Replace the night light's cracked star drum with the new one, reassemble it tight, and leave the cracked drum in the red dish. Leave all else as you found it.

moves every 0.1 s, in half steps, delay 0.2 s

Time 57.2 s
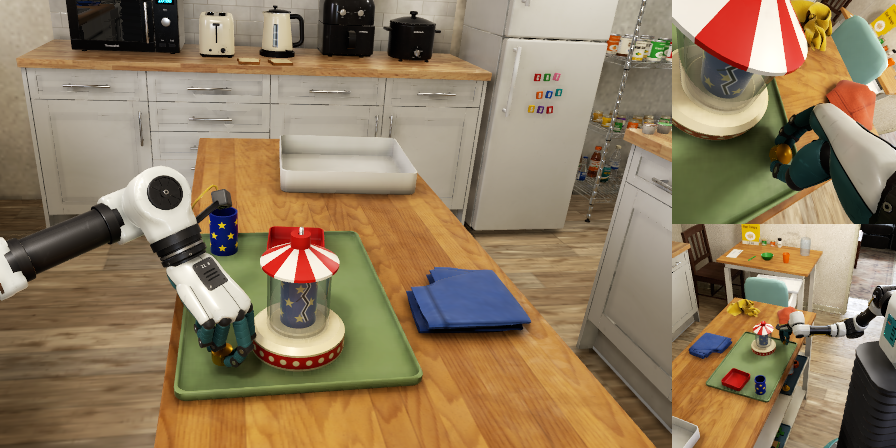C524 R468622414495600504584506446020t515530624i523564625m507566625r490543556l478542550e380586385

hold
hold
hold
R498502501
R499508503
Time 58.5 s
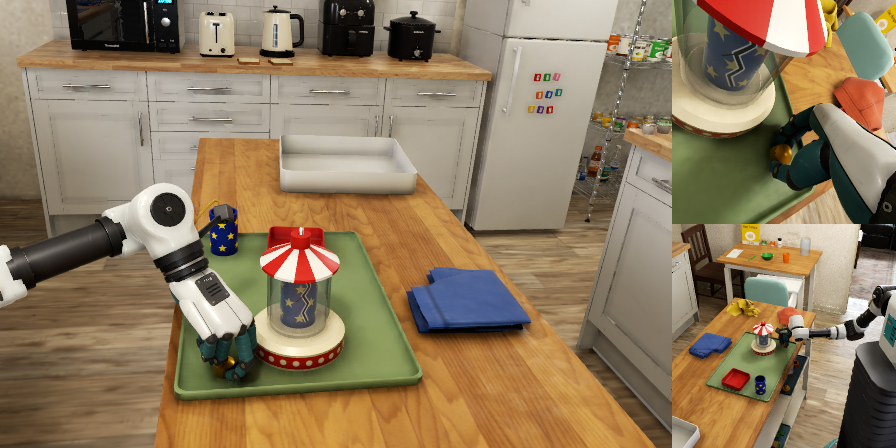C524 R468627414495600504584506446021t515529624i523564625m506566626r490543556l478542550e379587387

R498478501t500490500i500510501m500510500r500498504l500498504
R498460501t500494500i500505501m499504500r500499504l500499503
R501432502r501497505l501498506
R502408506502500499500r500499505l501499503
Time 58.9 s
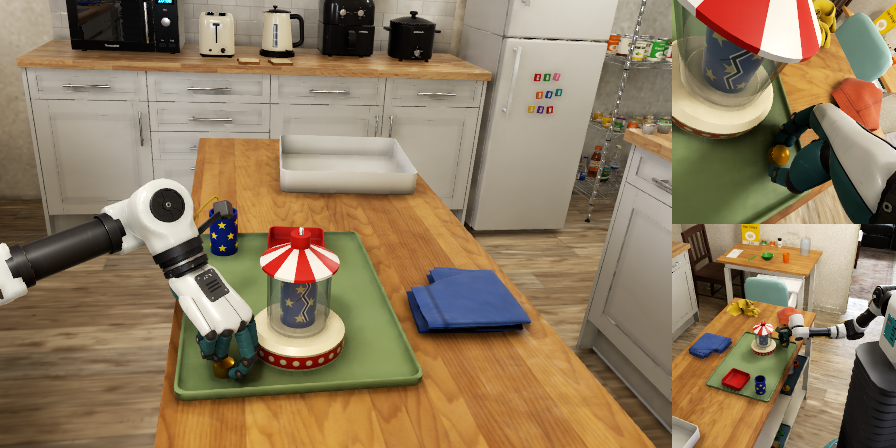C524 R468625414495600504584506446036t515522624i523572625m507574626r490542558l478541552e379587386

R509392511503502497500r500499505
R515388515503502497500r500500504l500500502
R525388522504502494500
R534396529508502492500r500500502
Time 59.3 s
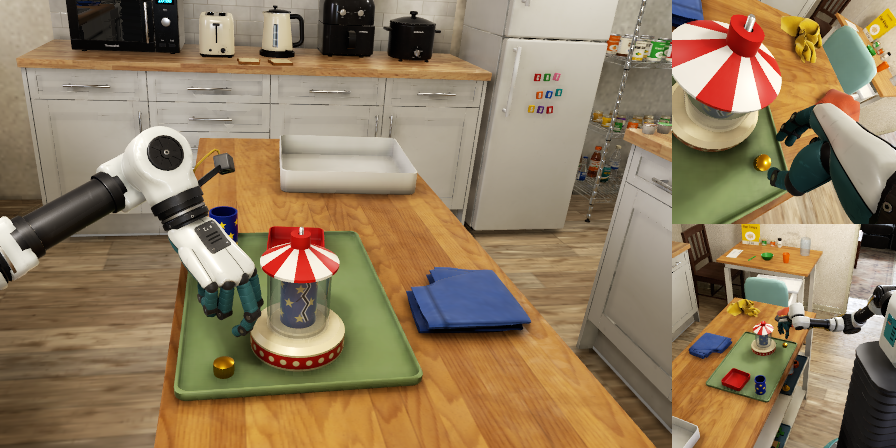C524 R470606416497600505583506445037t515521624i523572626m506573625r490540564l478539556e385582383

R548406541512504488500l501500502
R557420547513506486500
R564442553514508483500
R564464553514508483500
